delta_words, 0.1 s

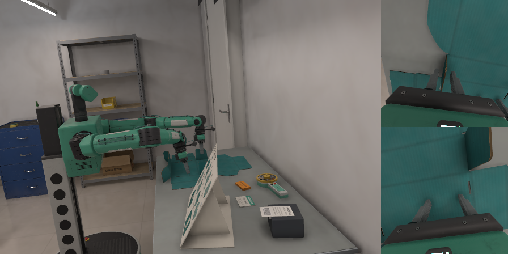R -74 630 1763, 22 98 2, 7 0 -100, 70. L 21 587 1968, -1 100 -1, 7 -1 -100, 29. Base. Camera 647, -2 21 98, 100 9 0

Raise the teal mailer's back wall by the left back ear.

R left 2 down 18 near 1 ccw 1 tipleft 1 open 1 L right 1 down 1 tipaway 0 B500500500
